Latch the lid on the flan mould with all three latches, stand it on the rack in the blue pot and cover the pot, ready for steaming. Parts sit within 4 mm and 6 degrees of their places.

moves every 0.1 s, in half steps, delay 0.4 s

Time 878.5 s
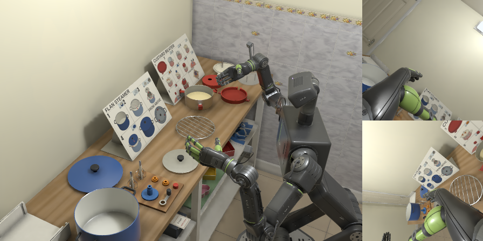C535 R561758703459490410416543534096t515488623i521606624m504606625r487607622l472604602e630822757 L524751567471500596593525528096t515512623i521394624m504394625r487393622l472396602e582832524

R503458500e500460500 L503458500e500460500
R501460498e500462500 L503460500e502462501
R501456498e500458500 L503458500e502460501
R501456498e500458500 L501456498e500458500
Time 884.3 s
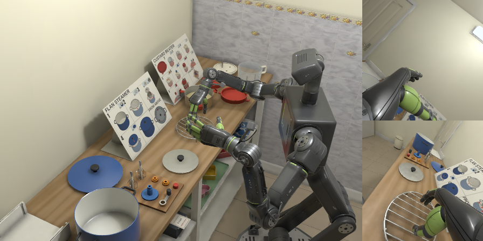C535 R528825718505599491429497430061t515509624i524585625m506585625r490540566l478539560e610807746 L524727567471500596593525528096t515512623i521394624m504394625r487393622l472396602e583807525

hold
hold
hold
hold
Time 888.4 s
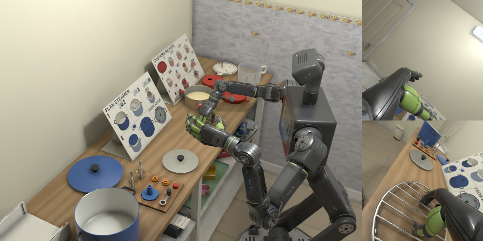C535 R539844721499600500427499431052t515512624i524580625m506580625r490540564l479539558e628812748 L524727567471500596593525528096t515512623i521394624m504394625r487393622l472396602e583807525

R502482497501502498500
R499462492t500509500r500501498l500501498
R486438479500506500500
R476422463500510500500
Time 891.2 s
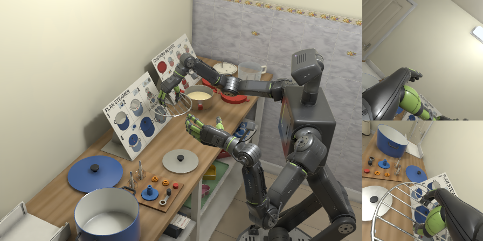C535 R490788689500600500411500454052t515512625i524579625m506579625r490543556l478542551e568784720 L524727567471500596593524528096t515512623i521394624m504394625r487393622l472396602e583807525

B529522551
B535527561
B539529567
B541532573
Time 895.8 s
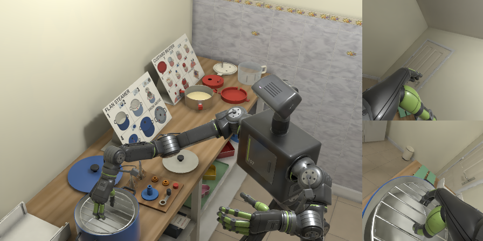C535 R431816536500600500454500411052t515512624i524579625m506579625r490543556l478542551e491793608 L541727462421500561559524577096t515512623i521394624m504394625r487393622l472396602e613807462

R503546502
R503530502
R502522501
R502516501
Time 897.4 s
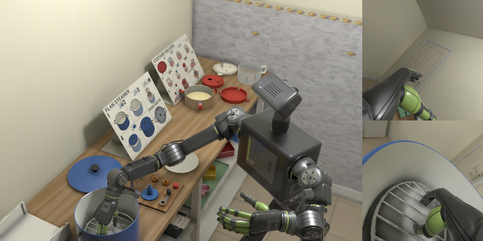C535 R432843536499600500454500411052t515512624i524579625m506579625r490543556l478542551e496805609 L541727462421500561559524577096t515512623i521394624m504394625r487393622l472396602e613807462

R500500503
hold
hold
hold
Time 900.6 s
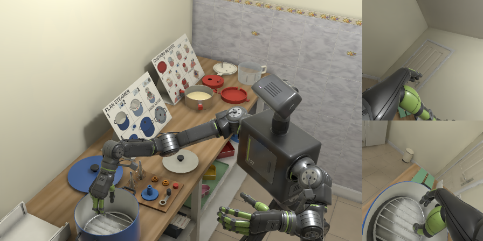C535 R432807536502600498454500411051t515513625i524579625m506579625r490540566l479539560e490788606 L541727462421500561559525577096t515512623i521394624m504394625r487393622l472396602e613807462

R583464471482504468500t500498500
R586470471482504468500
R589472471482504468500
R591474472482504468500
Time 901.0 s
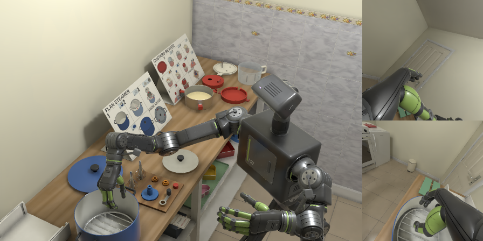C535 R447793530526595484451499413046t515517624i524577625m506578625r490541566l478539559e490787605 L541727462421500561559524577096t515512623i521394624m504394625r487393622l472396602e613807462

R588476472483502469500
R583478476484502472500
R566482481487502477500
R548486487491502483500
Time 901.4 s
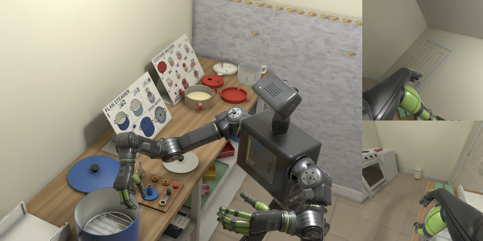C535 R467786522546584471448499415048t515515624i524578625m506578626r490540566l478540560e493795603 L541727462421500561559524577096t515512623i521394624m504394625r487393622l472396602e613807462

R528490494493500489500
R513496500
R503498502
hold
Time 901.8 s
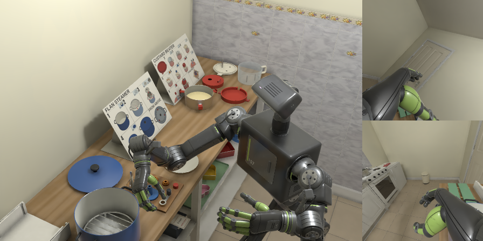C535 R484781516561569461446500416049t515515624i524578625m506578626r490540566l478540560e497803600 L541727462421500561559524577096t515512623i521394624m504394625r487393622l472396602e613807462

hold
hold
hold
R499498504
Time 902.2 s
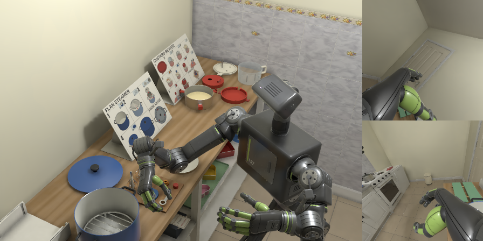C535 R488780515564565459446500416049t515515624i524578625m506578626r490540566l478540560e499805599 L541727462421500561559524577096t515512623i521394624m504394625r487393622l472396602e613807462

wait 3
B499499496
B497497485
R501498506 B495495471
B492492456
B489489445
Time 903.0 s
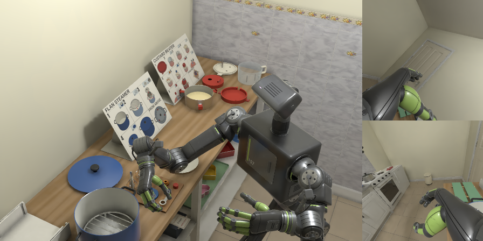C535 R488780515564565459446500416049t515515624i524578625m506578626r490540566l478540560e499805599 L541727462421500561559524577096t515512623i521394624m504394625r487393622l472396602e613807462

B487488436
B486487430
B485487426
B485487426
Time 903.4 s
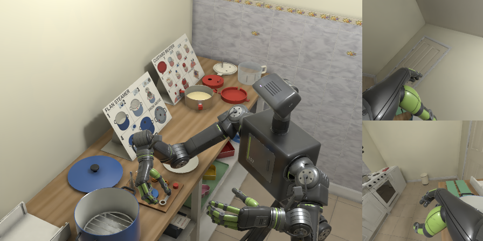C535 R484780527561565454440500420049t515515624i524578625m506578626r490540566l478540560e501805610 L533727469426500567565524572096t515512623i521394624m504394625r487393622l472396602e604807464

B486487430
B488488437
B490490447
B492492458
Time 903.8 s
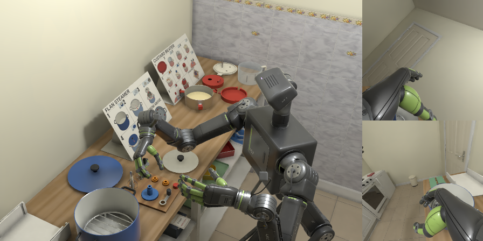C535 R477780560550565443425500434049t515515624i524578625m506578626r490540566l478540560e511805638 L514727495441500581578525557096t515512623i521394624m504394625r487393622l472396602e583807474

B494495473
B497498487
B499498491
B499495483
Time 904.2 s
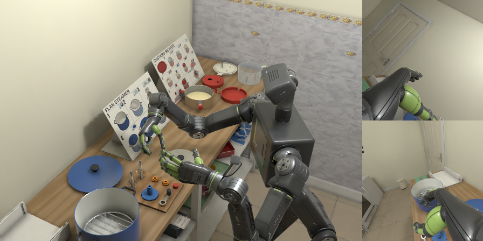C535 R477780589539565435415500448049t515515624i524578625m506578626r490540566l478540560e526805661 L502727518456500590587525543096t515512623i521394624m504394625r487393622l472396602e565807487

B498492468
B497488454
B495485443
B494482434
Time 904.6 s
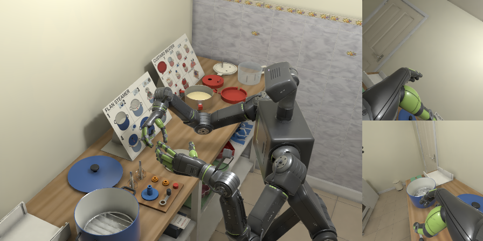C535 R479780601534565432411500455049t515515624i524578625m506578626r490540566l478540560e531805668 L498727528463500593590525536096t515512623i521394624m504394625r487393622l472396602e560807491

B494481429
B494481426
B494482428
B494482432
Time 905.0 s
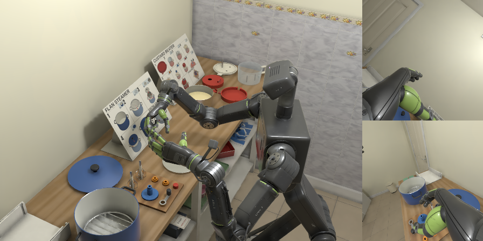C535 R481780622526565429406500466049t515515624i524578625m506578626r490540566l478540560e542805682 L491727548475500597594524524096t515512623i521394624m504394625r487393622l472396602e548807503

B495484440
B496487451
B497491464
B498494478
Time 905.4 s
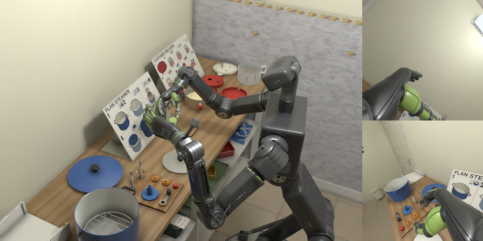C535 R490780654512565425401500484049t515515624i524578625m506578626r490540566l478540560e563805703 L486727578494500600597525506096t515512623i521394624m504394625r487393622l472396602e532807527

hold
hold
hold
hold
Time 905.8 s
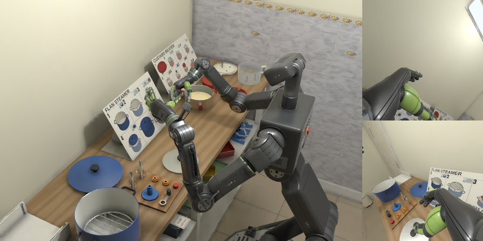C535 R504780681498565424400500502049t515515624i524578625m506578626r490540566l478540560e581805715 L487727608511500599596525489096t515512623i521394624m504394625r487393622l472396602e523807546

hold
hold
R515516497500504503500
R526538490502508504500
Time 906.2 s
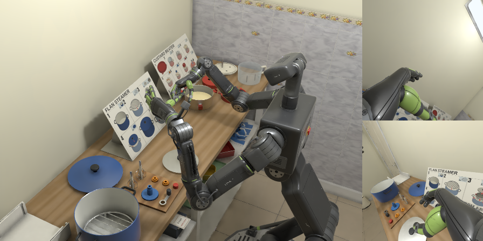C535 R505780683497565424400500504049t515515624i524578625m506578626r490540566l478540560e583805716 L486727610513500599596524488096t515512623i521394624m504394625r487393622l472396602e523807548

R536562483503512505500
R540578475504512508500
R536592464502508507500
R525594459500504503500
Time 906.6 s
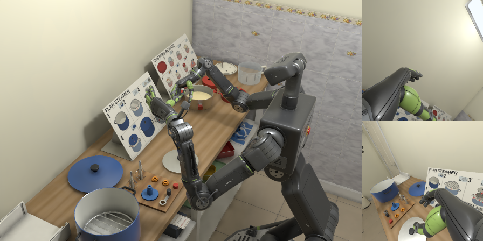C535 R506781682496565424400499505049t515515624i524578625m506578626r490540566l478540560e584807716 L487727610513500599596524488096t515512623i521394624m504394625r487393622l472396602e523807548

R508596451498500499500
R492594448498494496500
R481584450497492495500
R477576454497490495500e501510483
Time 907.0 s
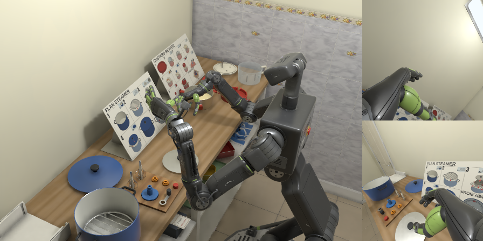C535 R513798677487567427401495512049t515515624i524578625m506578626r490540566l478540560e597822713 L487727610513500599596525488096t515512623i521394624m504394625r487393622l472396602e523807547

R482556465497492495500e495500496
R487536477497494498500
R494516488
R500506497500500500500
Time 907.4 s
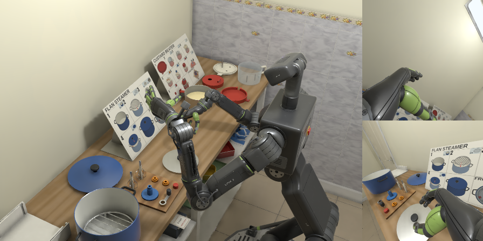C535 R512818666491566425400497510049t515515624i524578625m506578626r490540566l478540560e603831705 L487727610513500599596524488096t515512623i521394624m504394625r487393622l472396602e523807548

hold
hold
hold
hold
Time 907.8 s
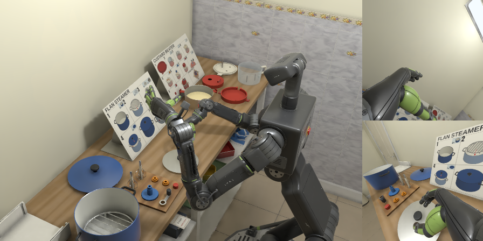C535 R508827660496564423400500505049t515515624i524578625m506578626r490540566l478540560e602831703 L487727610513500599596524488096t515512623i521394624m504394625r487393622l472396602e523807548

hold
R495510491e497494508
R486524482e495492509
R481538475e493494502
R482546471e492496501
R488546473e495500496
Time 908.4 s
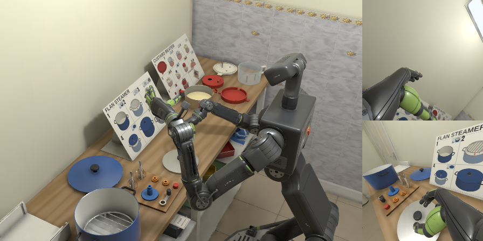C535 R508828660496565424400500505049t515515624i524578625m506578626r490540566l478540560e603831703 L487727610513500599596524488096t515512623i521394624m504394625r487393622l472396602e523807548

R498540480502500501500
R503530487
R503522492e502500501
hold
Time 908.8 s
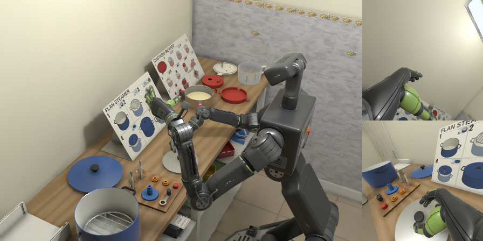C535 R504837655496565424400500505049t515515624i524578625m506578626r490540566l478540560e601830704 L487727610513500599596524488096t515512623i521394624m504394625r487393622l472396602e523807548

hold
R503498500
Rt500505500i500495500m500495500
hold
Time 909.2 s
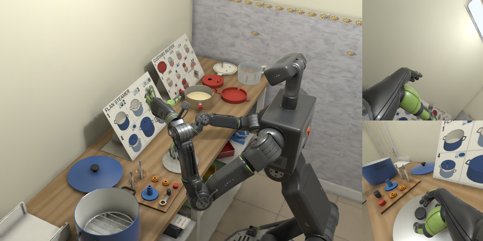C535 R503843652496565424400500505049t515515624i524578625m506578626r490540566l478540560e602831703 L487727610513500599596524488096t515512623i521394624m504394625r487393622l472396602e523807548

Rt500505500i500495500m500495500
Rt500504500i500495500m500494500
Rt500504500i500495500m500495500
Rt500504500i500495500m500494500
Rt500504500i500495500m500494500
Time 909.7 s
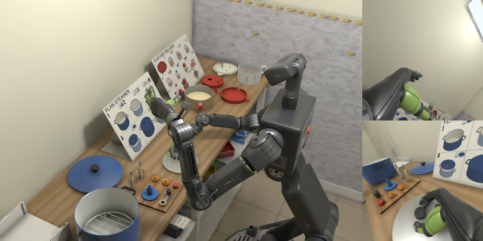C535 R503843652496565424400500505044t515517624i524576625m506576626r490540566l478540560e602831704 L487727610513500599596524488096t515512623i521394624m504394625r487393622l472396602e523807548

Rt500504500i500495500m500494500
Rt500499500i499500500m500494500
Rt500504499i500499499m500499499
Rt500509498i499497499m500498498r500500498l500500498
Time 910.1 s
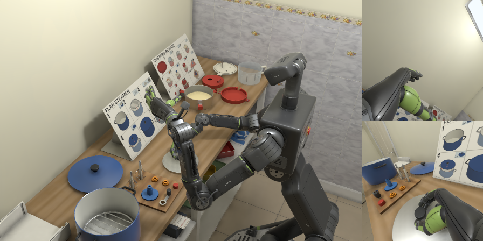C535 R503843652496565424400500505031t515522624i524569625m506568626r490540566l478540560e602831704 L487727610513500599596524488096t515512623i521394624m504394625r487393622l472396602e523807548

Rr500500497l501500497
Rm500497499
Rt500507499i500496499r500500497l501500497
Rr500500497
Rl500500498
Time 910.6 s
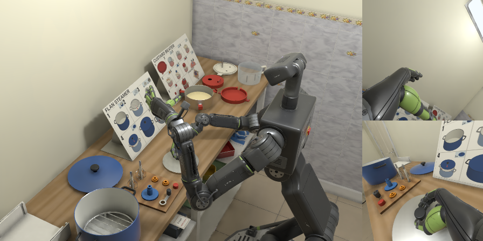C535 R503843652496565424400500505027t515524624i524567625m506565625r490540566l478540559e602831704 L487727610513500599596524488096t515512623i521394624m504394625r487393622l472396602e523807548

Rr500500497l500500498
R503486505t501508498i499496499l500500498
R505468509m500496498r500501497l500501498
R513454528500506500500i499495499l500501498
R524452557500512500500
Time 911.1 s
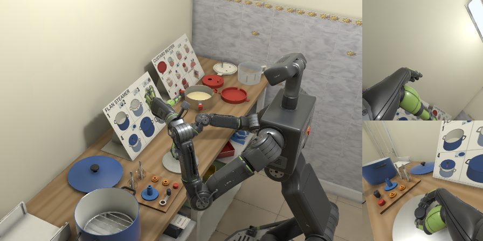C535 R503843652496565424400500505027t515525624i524567625m506565626r490540561l479540555e602831704 L487727610513500599596524488096t515512623i521394624m504394625r487393622l472396602e523807548

R533452581500514500500t501509498r500501499l500501498
R537454592499514502500t501510498
R540456595498514499500r500501499
R542460596498516499500t502510498i499495499r499501499
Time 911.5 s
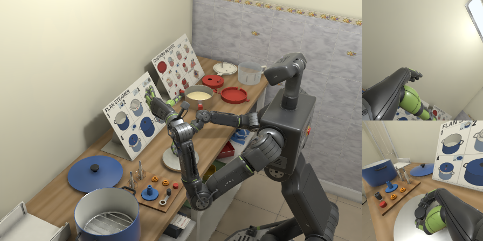C535 R504839653496565424400500505026t515525624i524567625m506564625r490540558l479540553e602830706 L487727610513500599596524488096t515512623i521394624m504394625r487393622l472396602e523807548

R542462596500516500500
R542466599500514500500
R542470599500514500500
R542472599500514500500
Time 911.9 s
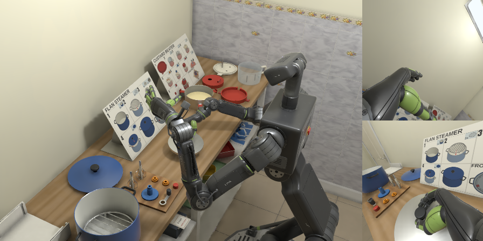C535 R511828673487565425402500518026t515525624i524567625m506564625r490542557l478541551e612827716 L487727610513500599596525488096t515512623i521394624m504394625r487393622l472396602e523807548

R544474600500512500500
R543476597500512500500
R544478600500514500500
R542480599500514500500
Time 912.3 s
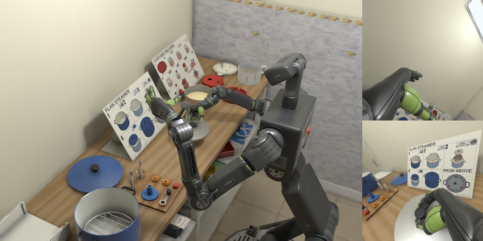C535 R519821694478565427404500529026t515525624i523567625m506564625r490542556l478542551e623823725 L487727610513500599596525488096t515512623i521394624m504394625r487393622l472396602e523807548

R542482599500514500500
R544486600500514500500
R544488600500512500500
R542488599500512500500
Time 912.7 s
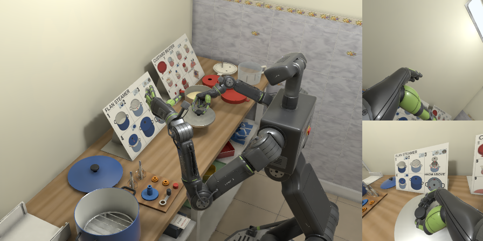C535 R527817713472565429407500537026t515525624i523567625m506564625r490542556l478542551e635817732 L487727610513500599596525488096t515512623i521394624m504394625r487393622l472396602e523807548

R541490600498514499500
R541494600500514500500
R539496599500514500500
R539498599501514498500
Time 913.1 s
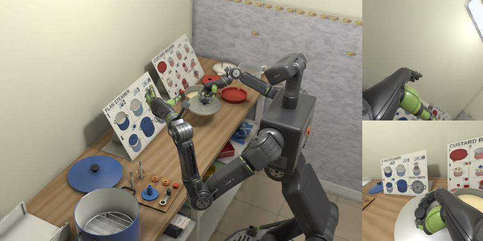C535 R536814735464565433411500546026t515525624i523567625m506564625r490542556l478542551e643812736 L487727610513500599596525488096t515512623i521394624m504394625r487393622l472396602e523807548

R536500600501514498500
R534502600500516500500
R529508596500518500500
R519514589503520500500
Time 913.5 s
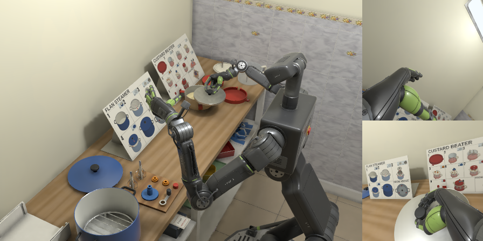C535 R545812760457564437417500556026t515525624i523567625m506564625r490542556l478542551e646808738 L487727610513500599596525488096t515512623i521394624m504394625r487393622l472396602e523807548

R503518568503518500500
R486518537501516498500
R483514512501512498500
R490506500
